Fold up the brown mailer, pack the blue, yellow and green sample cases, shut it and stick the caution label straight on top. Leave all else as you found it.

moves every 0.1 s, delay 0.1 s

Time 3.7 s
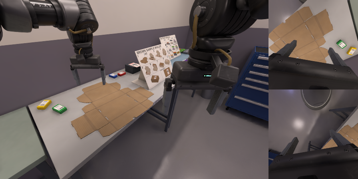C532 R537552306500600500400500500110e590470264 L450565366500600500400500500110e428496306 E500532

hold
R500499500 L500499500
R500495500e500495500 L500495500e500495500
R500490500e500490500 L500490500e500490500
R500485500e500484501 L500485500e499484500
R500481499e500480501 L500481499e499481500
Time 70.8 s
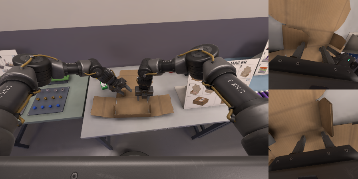C554 R516671352500600500600500503055e563569332 L488662361555583502583445503055e408574326 E500554

R497474500500499500500 L461482500499500509500
R497457501500499500500 L459493499499500512500
R500452500499499500500e508464504 L464496498499500512500
R508459503494499500500e506468503 L478485500498501511500
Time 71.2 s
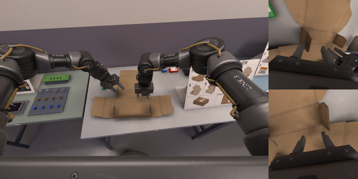C554 R516661351500600500600500504055e565563332 L475655361545589502589455504055e401563325 E500554

R517468508489499500500 L489472503496501511500
R524481512485500499500 L497476507494502513500
R525489512485500499500 L499490510492502516500
R517496508489500499500 L499500511490502517500
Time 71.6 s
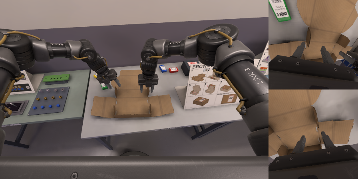C554 R522649355501599486600500504055e567553334 L470647362531595496595469504055e405554327 E500554

L497503510490502518500
R501500500499500500500 L496503509490502518500
L497503508492502517500
L500501506495501512500
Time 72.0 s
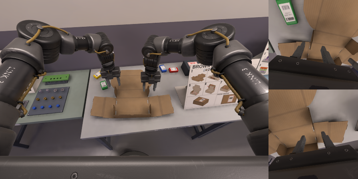C554 R525648356501598479600500504055e565553333 L468648366508598483600493505055e427551332 E500554

hold
hold
L498501499500500500500
hold
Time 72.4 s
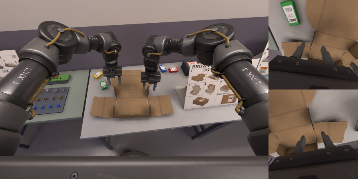C554 R525648356501598479600500504055e565553333 L468648367501598480600500504055e439552333 E500554

hold
hold
R501500499 L502500499
L502499498
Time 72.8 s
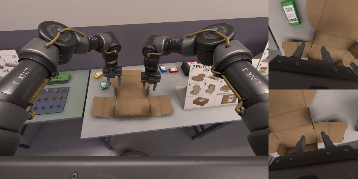C554 R525648356501598479600500504055e565553333 L468648367501598480600500504055e439552333 E500554

hold
R500500499
hold
hold
